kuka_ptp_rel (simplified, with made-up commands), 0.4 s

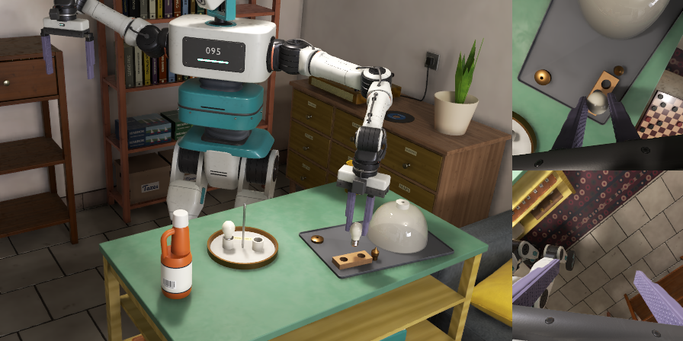R joints 30 112 -4 118 -60 104 -155, 279 -424 375, 0 0 -100, 0 -100 0, 128. L joints 85 64 -98 68 93 -77 -11, 496 518 105, 0 0 -100, 24 97 0, 34. Torso joints 336. Base. Camera 1951 534 914, -89 -19 -42, -23 97 5

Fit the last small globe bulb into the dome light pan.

R: PTP_REL {A1 -0.16, A2 0.10, A3 0.33, A4 -0.08, A5 0.16, A6 0.11, A7 0.03}
L: PTP_REL {A1 4.10, A2 -3.46, A3 -2.52, A4 10.64, A5 -0.79, A6 -1.09, A7 54.71}
L: GRIP(28.3)
SET_torso({t1 -1.1})
